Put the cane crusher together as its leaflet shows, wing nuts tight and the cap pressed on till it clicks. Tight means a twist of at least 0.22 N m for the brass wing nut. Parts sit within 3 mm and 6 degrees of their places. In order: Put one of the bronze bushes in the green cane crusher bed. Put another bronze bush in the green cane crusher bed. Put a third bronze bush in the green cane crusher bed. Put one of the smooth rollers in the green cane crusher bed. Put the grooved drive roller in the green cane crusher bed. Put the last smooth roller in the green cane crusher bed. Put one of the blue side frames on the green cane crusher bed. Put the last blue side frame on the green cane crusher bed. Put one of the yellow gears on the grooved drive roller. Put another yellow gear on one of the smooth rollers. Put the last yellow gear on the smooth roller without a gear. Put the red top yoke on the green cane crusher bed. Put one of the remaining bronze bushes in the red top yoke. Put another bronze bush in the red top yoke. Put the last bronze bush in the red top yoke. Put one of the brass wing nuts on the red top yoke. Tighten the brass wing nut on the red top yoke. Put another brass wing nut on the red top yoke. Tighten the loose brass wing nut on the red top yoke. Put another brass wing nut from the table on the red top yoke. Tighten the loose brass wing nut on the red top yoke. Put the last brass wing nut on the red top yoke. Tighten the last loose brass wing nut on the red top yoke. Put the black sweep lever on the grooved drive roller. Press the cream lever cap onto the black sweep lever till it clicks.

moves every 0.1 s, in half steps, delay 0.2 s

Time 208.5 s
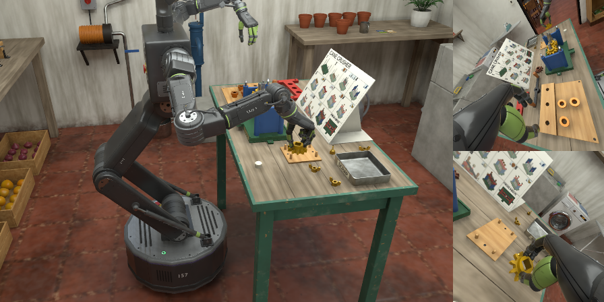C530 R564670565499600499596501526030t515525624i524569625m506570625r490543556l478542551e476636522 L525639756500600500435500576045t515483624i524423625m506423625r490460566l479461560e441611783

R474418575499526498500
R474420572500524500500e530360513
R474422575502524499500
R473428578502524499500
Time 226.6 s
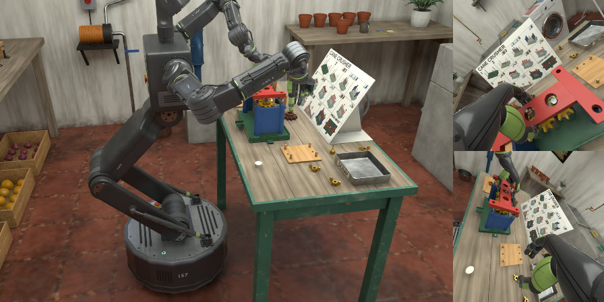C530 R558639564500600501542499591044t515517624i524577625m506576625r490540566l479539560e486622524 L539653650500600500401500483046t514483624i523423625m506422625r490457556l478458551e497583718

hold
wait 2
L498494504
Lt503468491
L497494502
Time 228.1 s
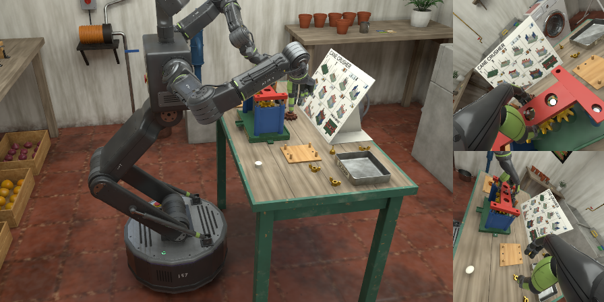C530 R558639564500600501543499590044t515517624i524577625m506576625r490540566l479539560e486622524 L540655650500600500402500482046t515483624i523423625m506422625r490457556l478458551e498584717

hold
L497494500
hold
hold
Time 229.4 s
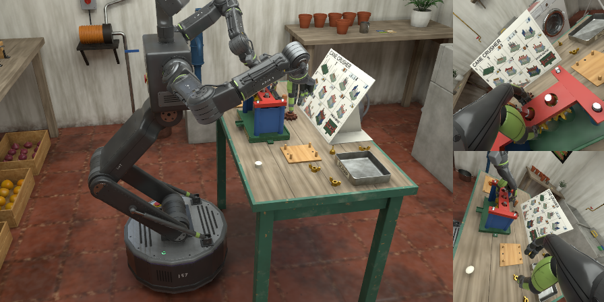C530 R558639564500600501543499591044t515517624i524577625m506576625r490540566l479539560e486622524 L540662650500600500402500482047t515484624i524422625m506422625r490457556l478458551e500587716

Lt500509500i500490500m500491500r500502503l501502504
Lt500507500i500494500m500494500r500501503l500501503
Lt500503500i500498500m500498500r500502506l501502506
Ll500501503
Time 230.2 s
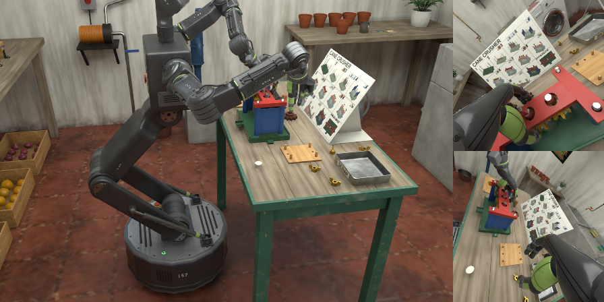C530 R558639564500600501543499591044t515517624i524577625m506576625r490540566l479539560e486622524 L540662650500600500402500482063t515492624i524414626m506414625r490459563l478460558e500587716

L498496501r500500502l501500501
L497478502l501500501
L497458510t500495500i500505500m500505500r500501502
L492450536e474474532
L486450565t500495500m500505500e464474559
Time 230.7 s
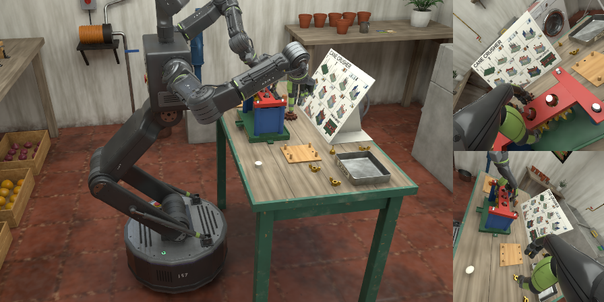C530 R558639564500600501543499591044t515517624i524577625m506576625r490540566l479539560e486622524 L540658650500600500402500482061t515491624i524415626m506415625r490459565l479460559e499586718

L482464589t500501500i500500499m500501500e461484582
L480482600t501493499i500504499m500504499r500500499e460496590
L480490603t500497500i500503500m500502500r500499500e456506591
L480492600t501491499i500505500m500505499r500499499e450512590
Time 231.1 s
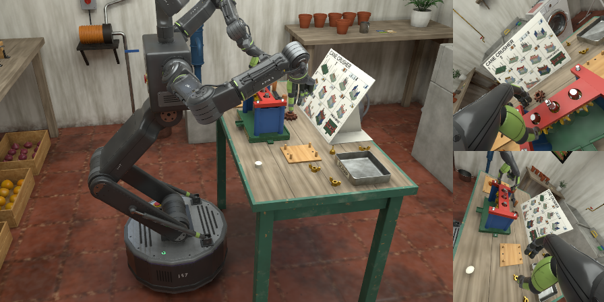C530 R558639564500600501542499591044t515517624i524577625m506576625r490540566l479539560e486622524 L536650668500600500402500482053t515487624i524419625m506420625r490460566l479460559e490582735

L480498603t500501500i500500501m500500501r500500501e445518589
L480504603e441526587
L479510601501502502500m500498500e437534582
L480516600e433540578
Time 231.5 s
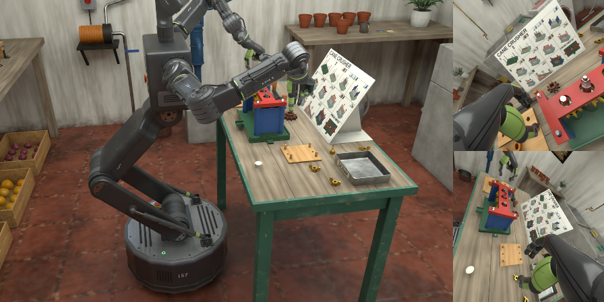C530 R558639564500600501543499591044t515517624i524577625m506576625r490540566l479539560e486622524 L532650690500600500402500482046t515483624i524422626m506422626r490460566l479460559e477586755

L481522597e432548573
L481530597e430554567
L481538594500500500500e429558558
L481542592
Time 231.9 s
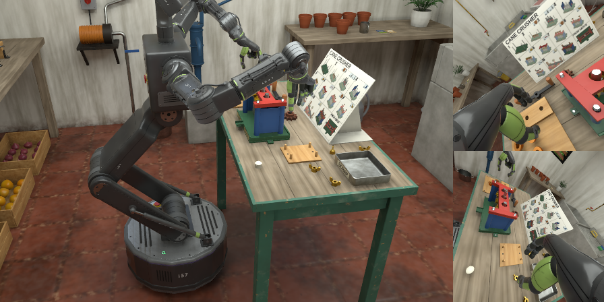C530 R558639564500600501543499591044t515517624i524577625m506576625r490540566l479539560e486622524 L528655711500600500402500482049t515485624i524421626m506421625r490460567l479460559e462597771

L482546589
L483550588
L483552588
L482552586500502500500
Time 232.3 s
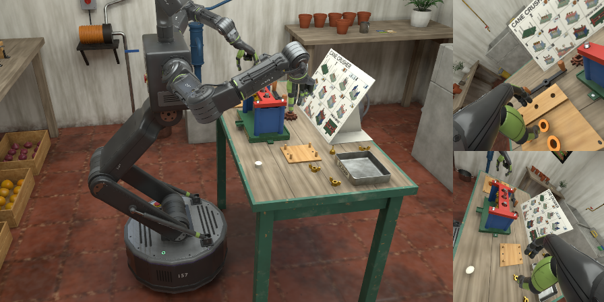C530 R558639564500600501543499591044t515517624i524577625m506576625r490540566l479539560e486622524 L524666731500600500402500483049t515485624i524421626m506421625r490460567l479460559e446612781

L484552585
L485554576
L490550547
L496540518
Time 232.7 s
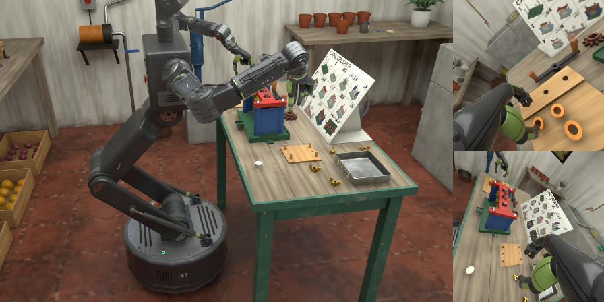C530 R558639564500600501543499590044t515517624i524577625m506576625r490540566l479539560e486622524 L521678749499600500401499483049t515485624i524421626m506421625r490460567l479460559e431624784

L500522503
L500506500
hold
hold
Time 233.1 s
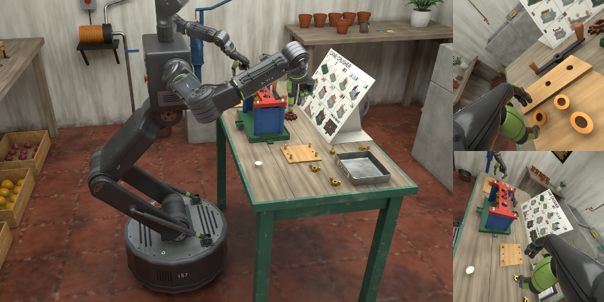C530 R558639564500600501543499591044t515517624i524577625m506576625r490540566l479539560e486622524 L520684751499600500401500483049t515485624i524421626m506421625r490460567l479460559e430626784

hold
hold
L502500499
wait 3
L498514501
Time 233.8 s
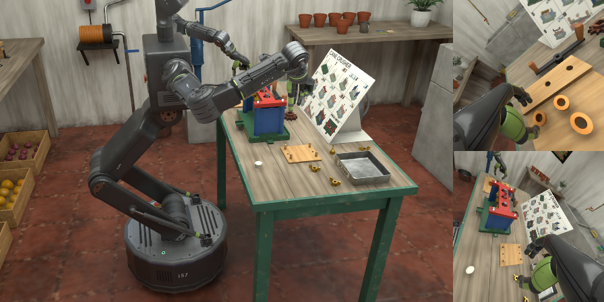C530 R558639564500600501543499591044t515517624i524577625m506576625r490540566l479539560e486622524 L521684751499600500401500483049t515485624i524421626m506421625r490460567l479460559e430626784

L497528502499500498500
L497536502e501514502
L498536501e504514502
L498534501
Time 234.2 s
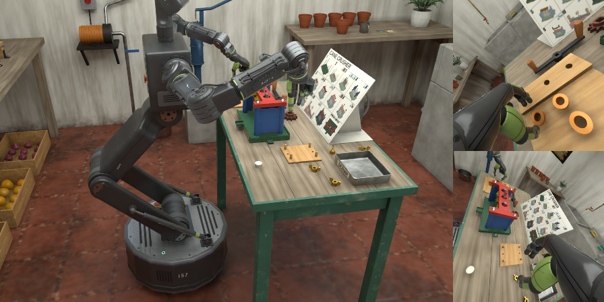C530 R558639564500600501543499591044t515517624i524577625m506576625r490540566l479539560e486622524 L520688751500600500401500483049t515485624i524421626m506421625r490460567l479460559e430627784

L500526500
L500516500
hold
hold
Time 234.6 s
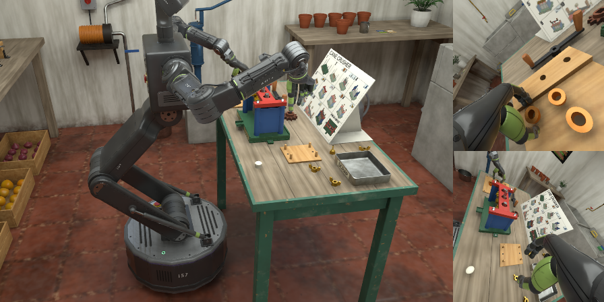C530 R558639564500600501543499591044t515517624i524577625m506576625r490540566l479539560e486622524 L520695751500600500401500483049t515485624i524421626m506421625r490460567l479460559e431629784

Lt500495500i500506499m500504500
L498498501
Li500505500m500504501
Lt500496500i500504500m500504500
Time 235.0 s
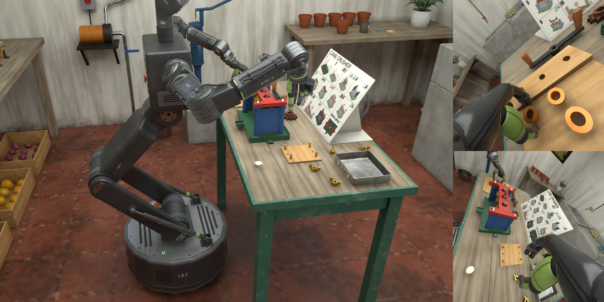C530 R558639564500600501543499591044t515517624i524577625m506576625r490540566l479539560e486622524 L520695751500600500401500483042t515482624i524426625m506424625r490460567l479460559e431629784

Li500504500m500505500
Lt500497500i500505500m500505500
Lt500497500i500504500m500505500
Lt500496500i500504500m500505500
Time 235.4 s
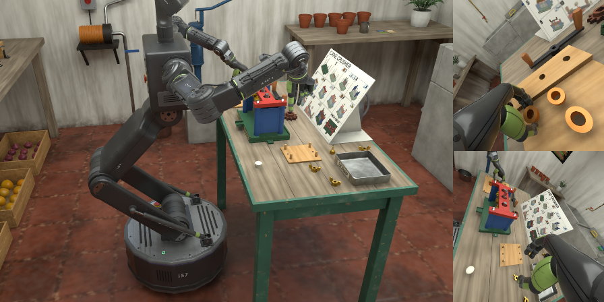C530 R558639564500600501543499591044t515517624i524577625m506576625r490540566l479539560e486622524 L520695751500600500401500483034t515479624i524430625m506429625r490460567l479460559e431629784

Lt500498500i500501500m500501500r500500499
Lt500489498i499504499m500504498r500500498l500500499
L498496501t501481496i499508498m500508497r500500497l500500497
L498486501t501479494i499510497m500509496r500500497
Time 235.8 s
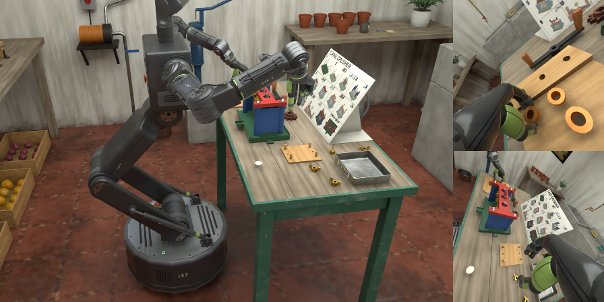C530 R558639564500600501543499591044t515517624i524577625m506576625r490540566l479539560e486622524 L520695751500600500401500483031t515478624i524432625m506431625r490460566l479460559e431629784

L500472500t502479494i499511497m500511496r500500497
L500458500i498512497m500512496r500500497l501499498
L500448500i498511497r500500497l501499498
L499456498m499512496r500500497l501499498
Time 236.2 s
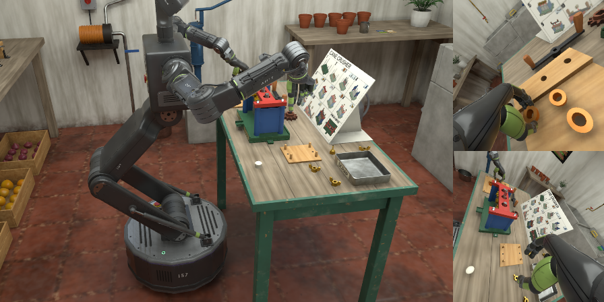C530 R558639564500600501543499591044t515517624i524577625m506576625r490540566l479539560e486622524 L520690752500600500401500483028t515476624i524433625m507431625r490460562l479460556e430628784

L499468498
L500484500t502479494r500499497l500500498
hold
L498498501
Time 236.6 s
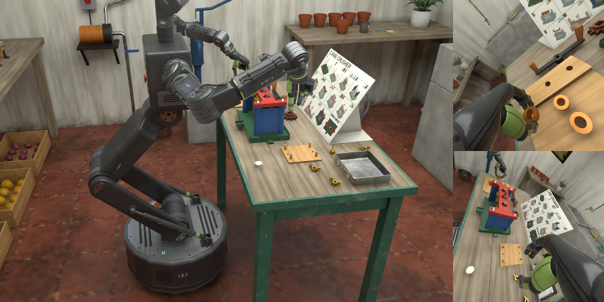C530 R558639564500600501543499591044t515517624i524577625m506576625r490540566l479539560e486622524 L520683751500600500401500483028t515476624i524433625m506432625r490460559l479459553e429628784

L498498501r500499498l500499498
L498494501
L500480500
L500460500r500498499
L502432493
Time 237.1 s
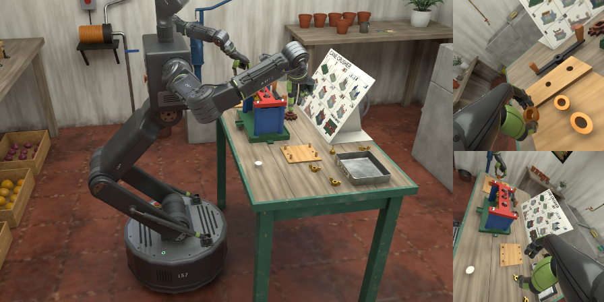C530 R558639564500600501543499591044t515517624i524577625m506576625r490540566l479539560e486622524 L520682751500600500401500483028t515476624i524433625m506432625r490459556l478458551e429628784

L504412479
L508414457
L511424434e554448495
L513444415501500502500
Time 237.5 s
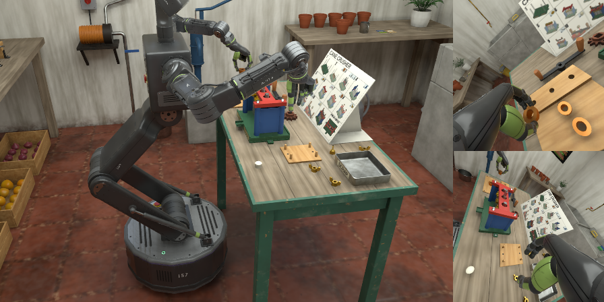C530 R558639564500600501543499591044t515517624i524577625m506576625r490540566l479539560e486622524 L521667748500600500401500483028t515476624i524433625m506432625r490457556l478458551e433624784

L518460404
L517472400
L516476398
L516476398e591438451
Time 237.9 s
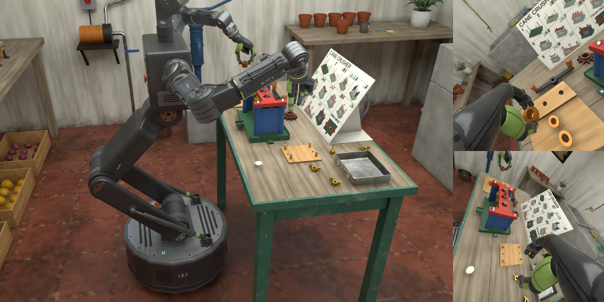C530 R558639564500600501543499591044t515517624i524577625m506576625r490540566l479539560e486622524 L525656729500600500401500483028t515476624i524433625m506432625r490457556l478458551e450610780

L519476398e588436441
L517474400e584442432
L517476400e579450425
L516476398
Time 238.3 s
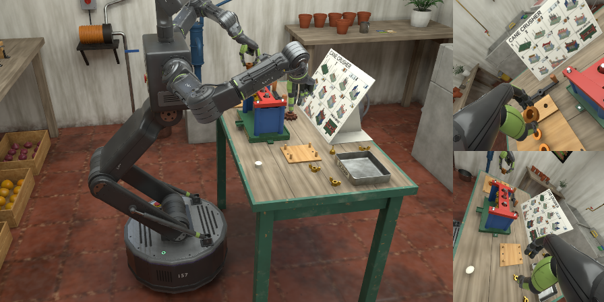C530 R558639564500600501543500591044t515517624i524577625m506576625r490540566l479539560e486622524 L529651707500600500401500483028t515476624i524433625m506432625r490457556l478458551e470597768

L516474398
L515474401
L515476401
L515476401e545468401
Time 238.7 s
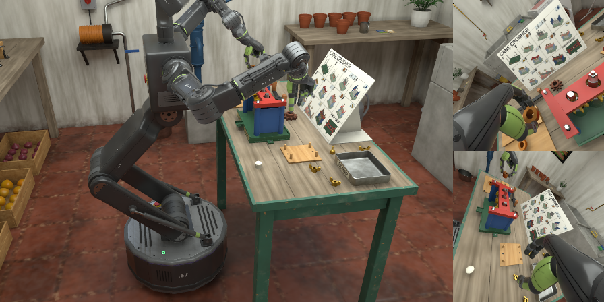C530 R558639564500600501543499591044t515517624i524577625m506576625r490540566l479539560e486622524 L533646684500600500401500483028t515476624i524433625m506432625r490457556l478458551e485589750

L515476401
L515474401500500497500
L515476401
L515482401
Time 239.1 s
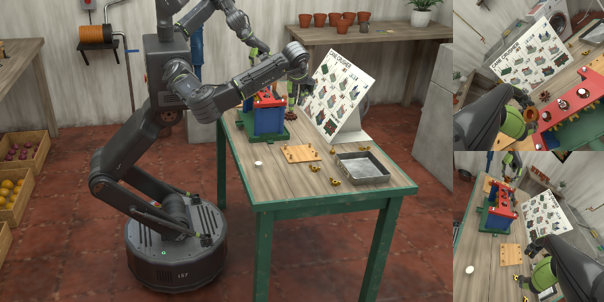C530 R558639564500600501542499591044t515517624i524577625m506576625r490540566l479539560e486622524 L537641661499600500401499483028t515476624i524433625m506432625r490457556l478458551e494583729

L514494402
L511522422e531532422
L506548448e537554450
L502554476e534556475
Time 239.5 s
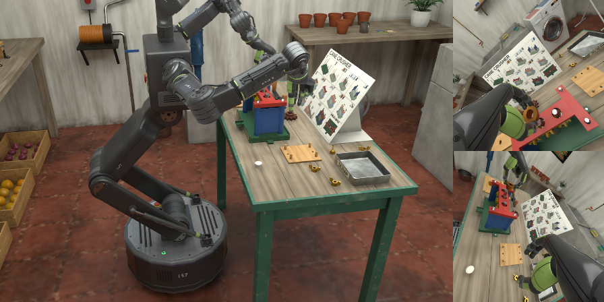C530 R558639564500600501543499591044t515517624i524577625m506576625r490540566l479539560e486622524 L541639640500600501401500483028t515476624i524433625m506432625r490457556l478458551e500586709

L500540493
L498520501
hold
hold
